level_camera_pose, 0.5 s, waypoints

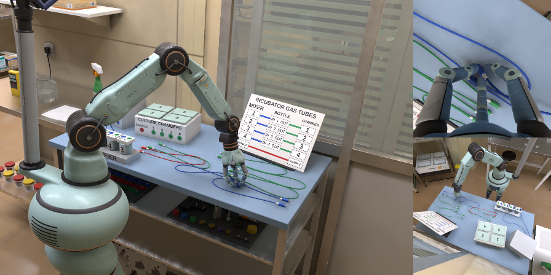R 166 875 1475, 22 97 -14, -83 26 49, 12, tips 0 -16 145, 11 6 146, -11 6 146. Base. Camera 897, 2 42 91, 100 -5 0
R541719619522597486417526549012t500500500i500500500m500500500 B500500500

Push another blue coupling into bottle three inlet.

R542713619522597486417526549000t500507497i488494493m513494493
